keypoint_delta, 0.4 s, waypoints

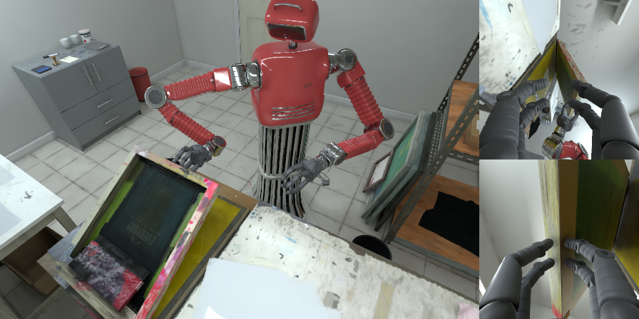R -262 700 725, -52 -29 -80, -15 96 -24, 16, tips 18 -16 147, 18 16 146, -18 16 146, -18 -16 147. L 143 767 670, -85 19 -49, -10 -97 -21, 34, tips 18 26 147, 18 -25 146, -18 -25 147, -18 25 147. Camera 946, -3 68 73, 100 5 0

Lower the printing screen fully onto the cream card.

R512548520491557484500551498t500499500i500496499m500495499r500500500 L500499501500496499501505501t500501500i500501500m500500500r500500500
